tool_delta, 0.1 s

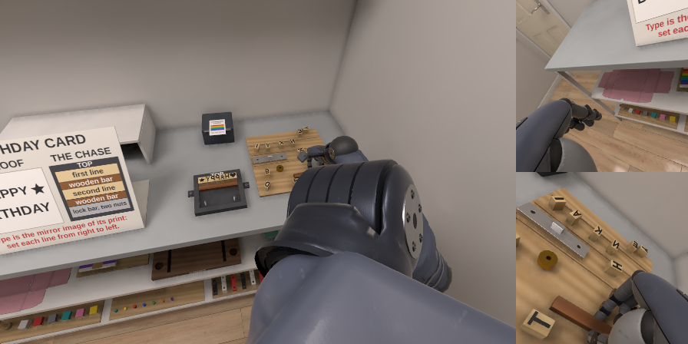R 187 630 565, 0 100 0, -19 0 98, 3, tips 15 33 124, 16 59 126, 6 44 69, -10 40 61, -21 39 55. L -600 554 1, 0 100 0, 87 0 -49, 96, tips 15 12 123, 21 -106 124, 4 -106 125, -13 -107 122, -28 -104 102. Base. Head -60 48. Camera 653, 0 75 67, 100 0 0

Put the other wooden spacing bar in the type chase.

R500500500500500500497t502511497i501488496m500500498r500501498l501500499 L500500500 B500500500 E500500
